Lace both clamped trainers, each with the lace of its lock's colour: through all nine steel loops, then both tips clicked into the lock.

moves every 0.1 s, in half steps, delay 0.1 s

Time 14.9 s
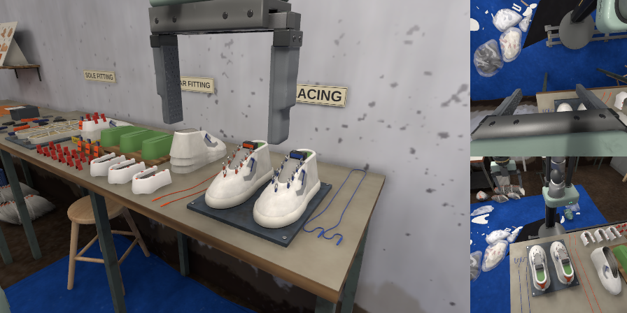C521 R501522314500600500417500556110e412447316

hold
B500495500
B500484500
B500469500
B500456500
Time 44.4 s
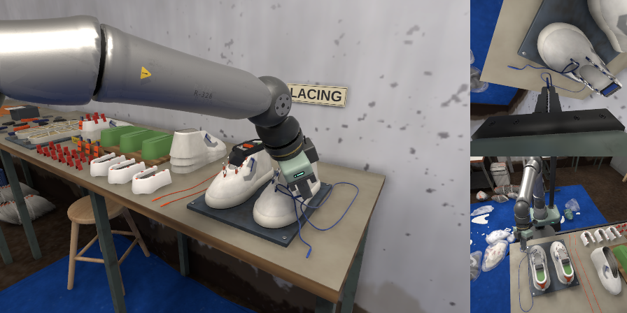C521 R541574378542586529493471596004e445509307

R475482519513588513500
R472482524512586511500
R472490538502574500500
R475500545494554492500
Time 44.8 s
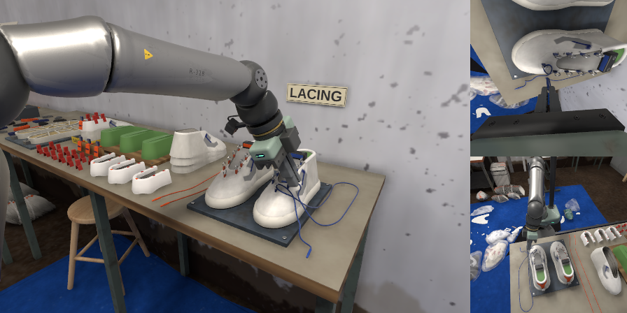C521 R535570384546588509554465576004e446510314

R489514530495528495500
R498518510
hold
R500504502500500500500
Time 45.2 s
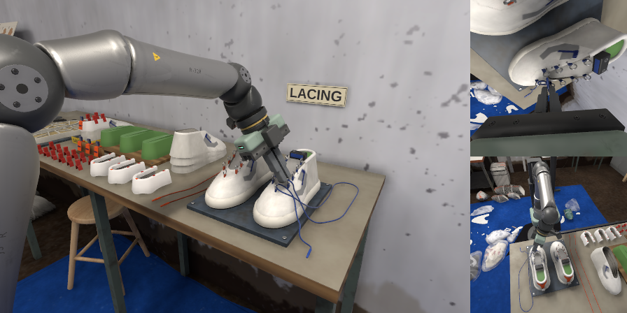C521 R532572390549587494570465562004e447513323

hold
hold
R498500501
R497502503
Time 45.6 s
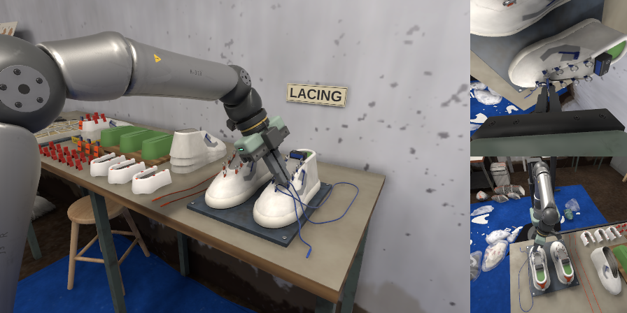C521 R532572390549587494570465562004e447513323

R496502507
R494502509
R493502511503494503500
R493504513510486509500
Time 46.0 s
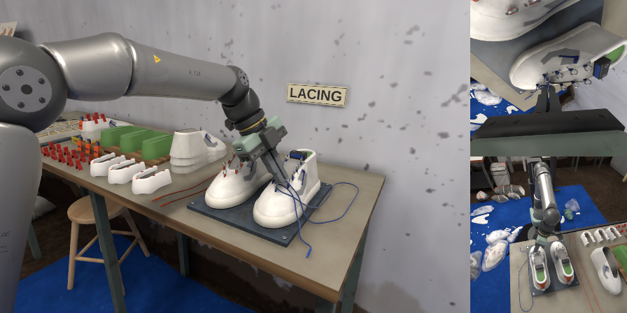C521 R531573392549587494570465562004e447513324

R495508513520472519500
R494508515525462525500
R495504511520464519500
R496500507512474511510
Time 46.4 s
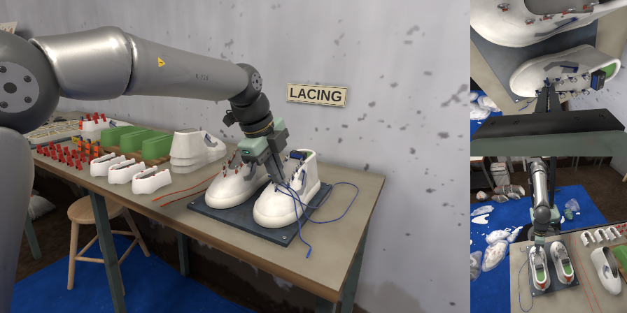C521 R530574395535592516560464571004e449512319

R499500504505486505509
hold
R500500500
R500498498
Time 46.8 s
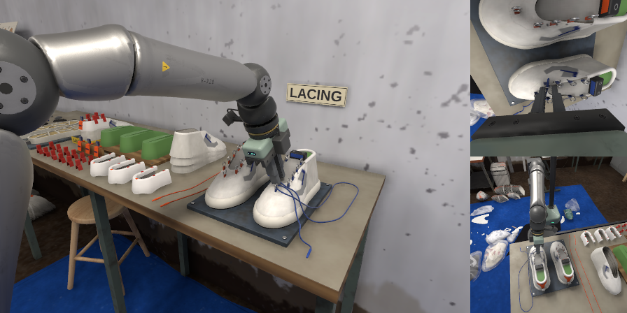C521 R529574396530593523554464576013e450512317

R499488496
R496478493
R484478498494500492500
R477484509489500485500
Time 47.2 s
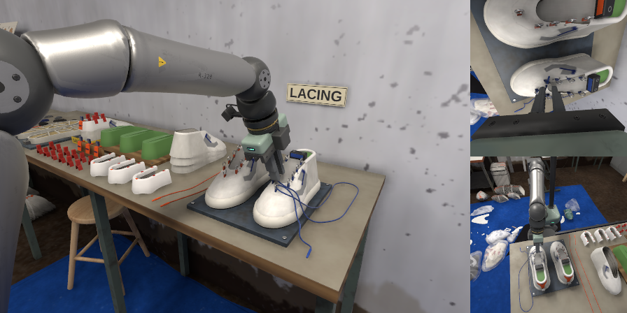C521 R529571394531592522554464576013e449511316

R479492511493500488500
R488500507
hold
hold
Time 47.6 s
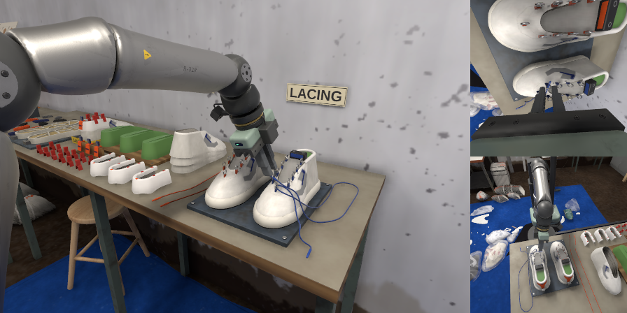C521 R525570397537591518552463577013e446511316

hold
R497508512494504492500
R493516521489506485500
R497524520492504490500
